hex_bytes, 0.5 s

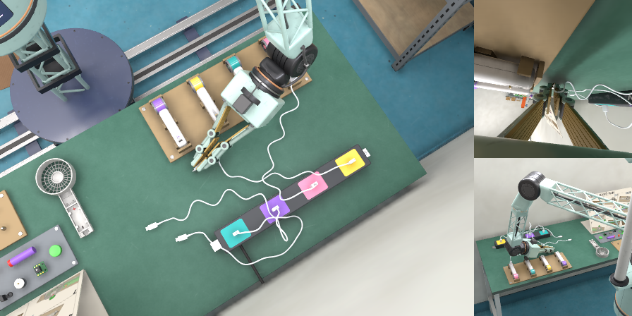R -77 999 195, -61 46 -64, 72 0 -69, 5. Base. Camera 1024, 1 98 20, 100 -1 0

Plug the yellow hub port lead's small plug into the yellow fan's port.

68A7F57637AE9C782EFFF800800800
